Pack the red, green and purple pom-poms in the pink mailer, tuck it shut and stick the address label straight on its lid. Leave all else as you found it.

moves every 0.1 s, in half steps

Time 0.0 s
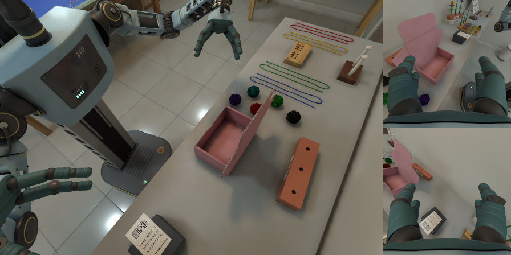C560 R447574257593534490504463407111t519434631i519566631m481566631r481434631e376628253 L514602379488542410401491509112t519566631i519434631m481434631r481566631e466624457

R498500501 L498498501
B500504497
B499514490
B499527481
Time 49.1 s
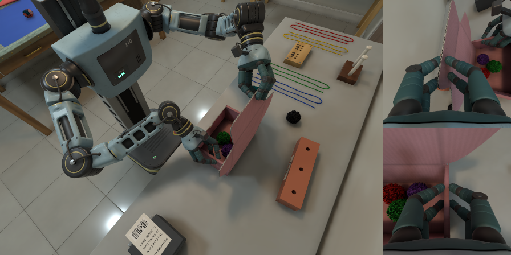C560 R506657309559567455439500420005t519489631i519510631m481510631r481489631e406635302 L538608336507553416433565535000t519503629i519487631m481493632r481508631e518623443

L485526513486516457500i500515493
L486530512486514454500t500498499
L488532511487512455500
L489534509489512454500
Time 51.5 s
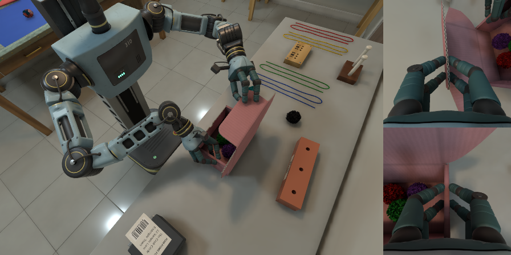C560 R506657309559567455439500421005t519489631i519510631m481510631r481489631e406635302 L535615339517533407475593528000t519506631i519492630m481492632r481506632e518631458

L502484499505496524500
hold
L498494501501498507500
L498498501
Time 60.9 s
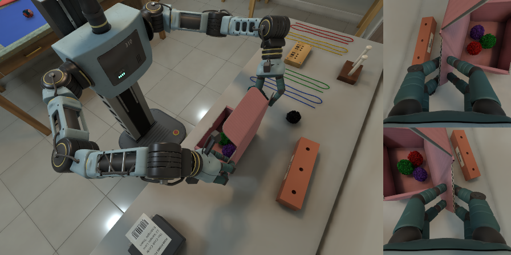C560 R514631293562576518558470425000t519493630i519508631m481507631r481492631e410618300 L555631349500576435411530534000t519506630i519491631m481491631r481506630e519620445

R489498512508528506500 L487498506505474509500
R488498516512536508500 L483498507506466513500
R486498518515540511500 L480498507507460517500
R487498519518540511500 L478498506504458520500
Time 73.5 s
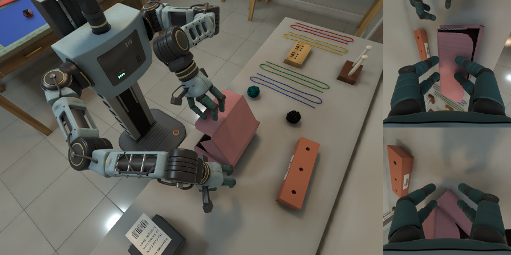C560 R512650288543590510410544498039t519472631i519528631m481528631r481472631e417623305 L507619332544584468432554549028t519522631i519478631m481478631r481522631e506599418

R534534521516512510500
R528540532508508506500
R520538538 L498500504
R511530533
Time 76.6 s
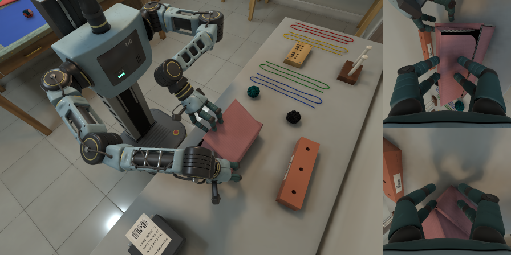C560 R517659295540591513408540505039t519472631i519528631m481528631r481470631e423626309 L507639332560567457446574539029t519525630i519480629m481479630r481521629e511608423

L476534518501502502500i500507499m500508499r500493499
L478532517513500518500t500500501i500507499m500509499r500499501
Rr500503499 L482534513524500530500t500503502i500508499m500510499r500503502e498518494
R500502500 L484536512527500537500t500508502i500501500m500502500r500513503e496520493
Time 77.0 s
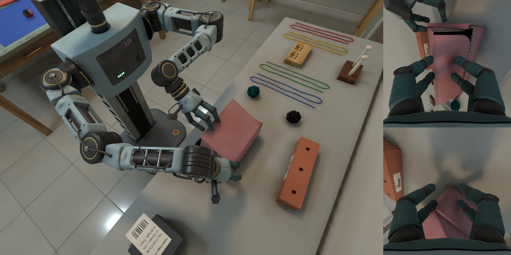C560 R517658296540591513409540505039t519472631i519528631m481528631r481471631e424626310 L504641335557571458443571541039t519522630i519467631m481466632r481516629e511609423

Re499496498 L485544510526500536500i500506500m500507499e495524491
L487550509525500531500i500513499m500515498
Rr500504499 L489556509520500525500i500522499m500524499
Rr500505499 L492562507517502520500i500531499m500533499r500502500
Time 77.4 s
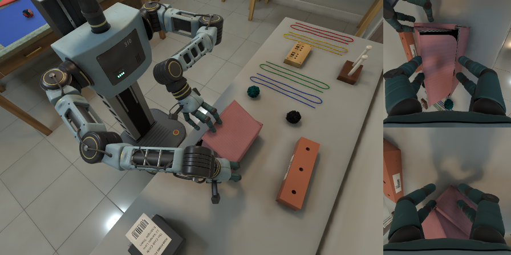C560 R517659295540591512408540505039t519472631i519528631m481528631r481469631e423625309 L501644337547582465434558547065t519528631i519447630m481445629r481527631e511611422

Rr500507499 L497568505i500539499m500541499
R502502499500500500500 L503502497500500500500i500547498m500549498
Rr500510498 Li500554496m500557496
Rr500511498 Li500557493m500560492
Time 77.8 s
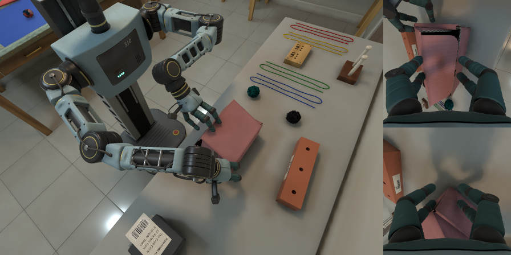C560 R517659295540591512408539506039t519472631i519528631m481528631r481471631e424625310 L502642336549579463436562545057t519528631i519455631m481454631r481528631e511610423

L497516503i500549489m500552488
Li500543487m500547486
Li500538487m500541486
Rr500499500 L502538496
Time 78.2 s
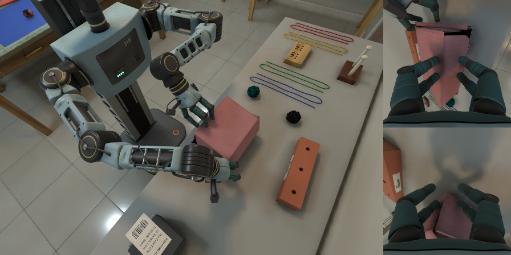C560 R516658296540591512408540505039t519472631i519528631m481528631r481477630e423625310 L501639337550578462436562544033t519528631i519479629m481477629r481528631e511609423

Rr500496501 L505540493i500524492m500528490
Rr500495501 L506542492i500519494m500523492
L506542492i500515497m500519495
L506540492i500512499m500516497
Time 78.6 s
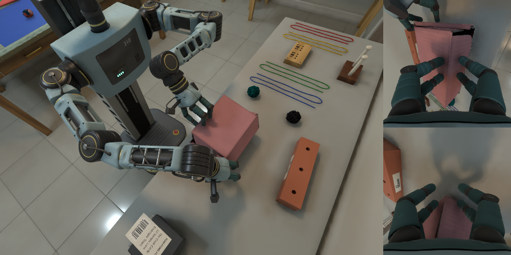C560 R516658296540591512408540505039t519472631i519528631m481528631r481474631e423625310 L501638338549579463435562545025t519528631i519487626m481486626r481528631e511608422

Rr500498500 L505538493i500509500m500513498
L505536493i500507501m500512499
L503534495i500506501m500512499
L503532495i500505501m500511499
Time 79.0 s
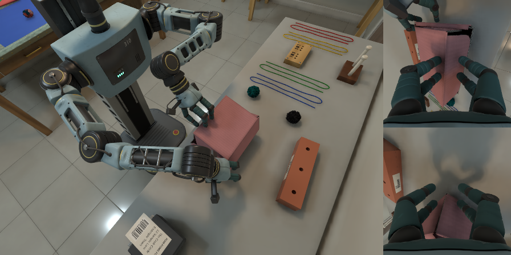C560 R517659296540591512408540505039t519472631i519528631m481528631r481472631e423625310 L501638337549579464435561546029t519528631i519483630m481481630r481528631e511608422

Li500505500m500510499
Li500504500m500510498
R502502499 Li500505499m500511498
Li500506499m500513497
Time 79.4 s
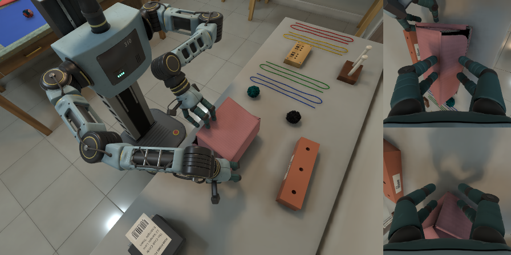C560 R517659295540591512408540505039t519472631i519528631m481528631r481472631e424625309 L501639337548580464435560546037t519528631i519475632m481474632r481528631e511609422

L500526500i500507499m500514497
hold
Li500509498
Li500510498m500518496
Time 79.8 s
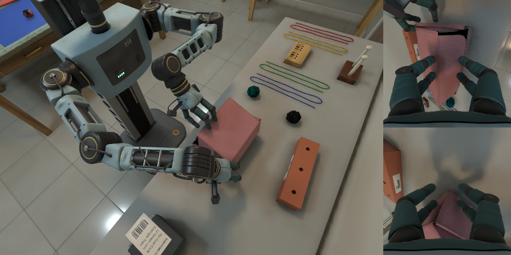C560 R517659295540591512408540505039t519472631i519528631m481528631r481472631e423625309 L501639337548580464435560546042t519528631i519470632m481469632r481528631e511609422

L500520500i500511498
R500500500500502500500 L500518500505502506500m500519496
R500498497500504500500 L503514500504504505500i500511498m500519496
R500498497500506500500 L504508499504506502500i500511498m500519496
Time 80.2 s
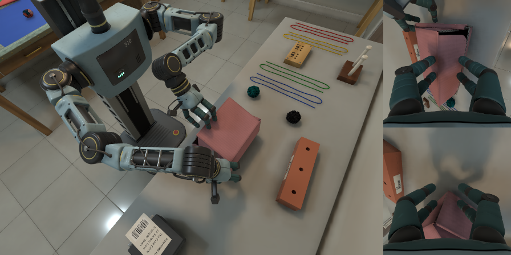C560 R517659295540591512408540506039t519472631i519528631m481528631r481472631e423625309 L501639337548580464435560547041t519528631i519472631m481471631r481528631e511609423

R500498497e505508506 L509500498503506500500
R500498500500504500500e507510508 L513498494502506499500
L518498490497506497500
L521498487495504494500i500503500m500510498
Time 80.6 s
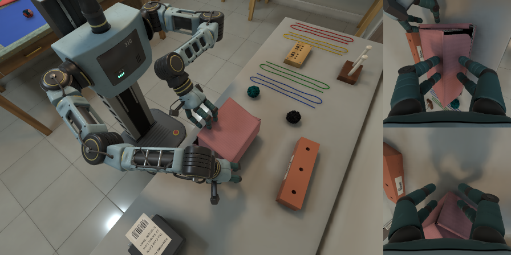C560 R517658295540591511409540509039t519472631i519528631m481528631r481472631e424626310 L504638335548579462438561549032t519528631i519480630m481481629r481528631e511608423

R498500501 L522498486493502492500i500500501m500506499
L522496486492500491500i500498501m500503500
L519494486491500489500i500494501m500499500
L515492490492500491500i500493501m500496501
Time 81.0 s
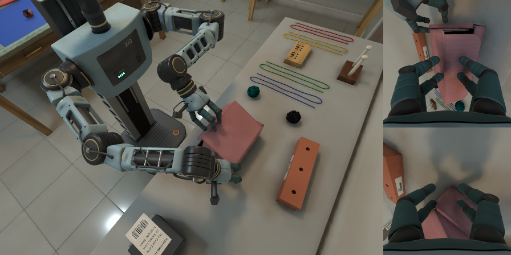C560 R517659294540591511409540509039t519472631i519528631m481528631r481470631e424627310 L508637332552574458442567547036t519529631i519477631m481484629r481529631e512608424

Rr500502500 L512494492493500492500t500499500m500490502
Rr500503500 Li500496500m500489502
Rr500504500 Lt500498500
hold
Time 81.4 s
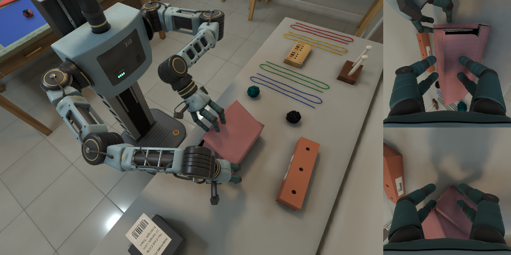C560 R517659294541591511409540509039t519472631i519528631m481528631r481469631e424626310 L509637331554572457444569546041t518529631i519472631m481473631r481529631e512607424

Rr500505500
hold
Rr500506499 Lr500499500
Lt500498500
Rr500506499 L503498500
Rr500507499 L504494499t500497500
L507488496t500497499
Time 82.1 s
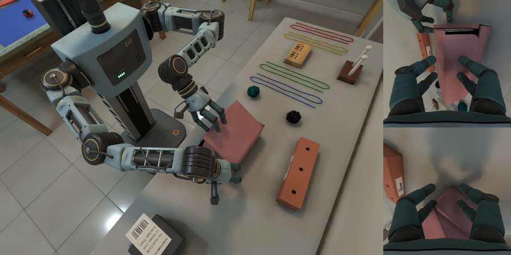C560 R517658294541591511409540509039t519472631i519528631m481528631r481470632e424626310 L509636331554572457444569546040t518529631i519472631m481473631r481528631e512607424

L509488495500500500500r500499499
Rr500507498 L510490494
L512494492501502502500
Rr500508498 L513500491503500503500
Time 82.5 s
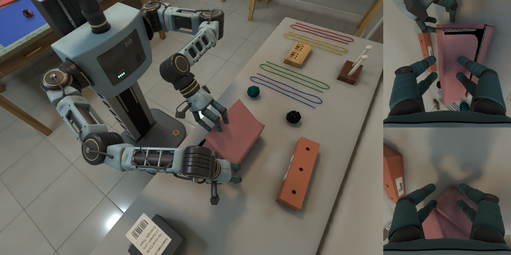C560 R517658294541591511409540509039t519472631i519528631m481528631r481471631e424626310 L511635330553573457444569546039t518527630i519472631m481473631r481527630e511606423

L513502491r500501501
L509502492501500502500
L506502495t501499501
hold
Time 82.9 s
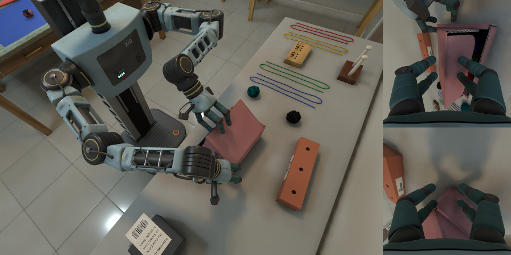C560 R517659294541591511409540509039t519472631i519528631m481528631r481471631e424626310 L513635329552575458443567548039t518527630i519472631m481473631r481528631e511606423

hold
L502502499
hold
Rr500508499
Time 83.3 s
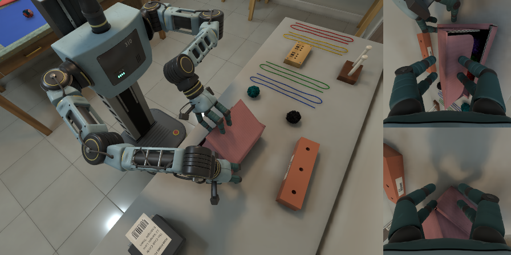C560 R517659294541591511409540509039t519472631i519528631m481528631r481471631e424626310 L513635329552575458443567548039t519527631i519472631m481473631r481528631e511606423

hold
Lt500499500
L500502500t499500500
L500506500501500502500
L498512501502500506500
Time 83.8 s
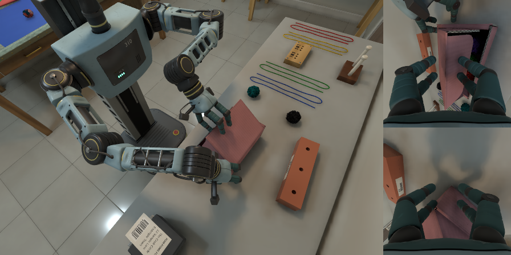C560 R517658294541591511409540509039t519472631i519528631m481528631r481472631e424626310 L513635329551575458442566548039t518527631i519472631m481473631r481528631e511606423

L497520503506500510500t501501500r500499500
L495524504509498511500
L495528507511498512500
L494526508511500512500
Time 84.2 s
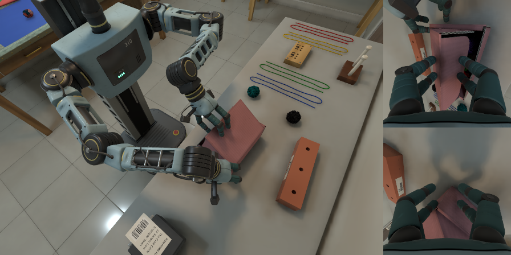C560 R517658294541591511409540509039t519472631i519528631m481528631r481473631e424626310 L512640329546580462438559551040t519528631i519472631m481472631r481528631e510608422

L494524508511500512500
L494520505508500509500
Rr500506499 L495516504507500508500
Rr500505499 L497512503t499498500e498516494
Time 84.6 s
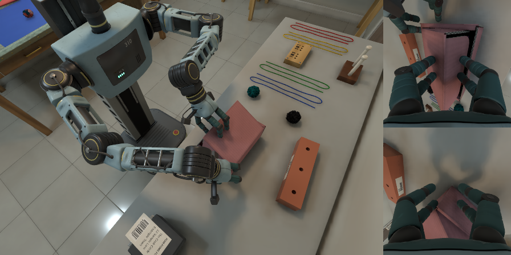C560 R517658294541591511409540509039t519472631i519528631m481528631r481473631e424626310 L511642330542584466435554554043t519530631i519471631m481471631r481529631e510609421

Le498512494
hold
L500502503t500497500m500502500r500498499
Rr500504499 Lt500496500
Lm500503499
Li500502500
L498504504503500503500t500496499
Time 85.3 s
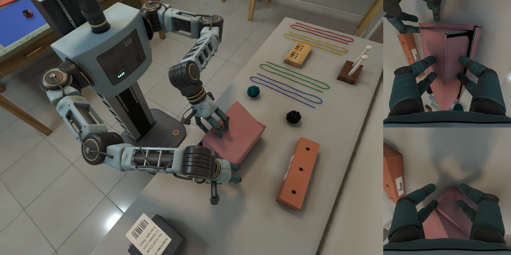C560 R517658294541591511409540509039t519472631i519528631m481528631r481473631e424626310 L511643330541585466435553554042t518529632i519471631m481470631r481528631e510610421

Rr500504499 L495508507504500505500i500503501m500504500
Rr500503499 L491512511505500509500t500495499
L488516513508500512500r500499500
L486520515509498511500m500505499r500500501
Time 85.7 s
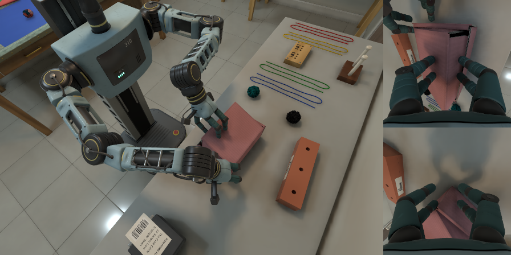C560 R517659294541591511409540509039t519472631i519528631m481528631r481474631e423626310 L510645332538587468433549556041t518528631i519470632m481470631r481528631e510611421

Rr500502499 L486524515508498509500i500504499
Rr500501500 L486526515505500506500m500506499
Rr500498501 L488528513t500499500i500504499
Rr500497501 L489528512501500502500t500501500i500504499
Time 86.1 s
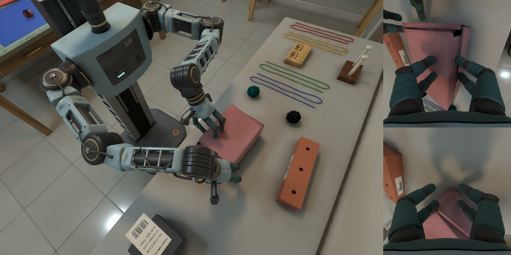C560 R517659295541591511409540509039t519472631i519528631m481528631r481475630e423626310 L507648334534589471431545557035t518522630i519471632m481472631r481528632e511612422

L492532509t500505501
L495534507502500499500t500509502
L498536504500500497500t500513504
Rr500499500 L500536503t500519505m500504500
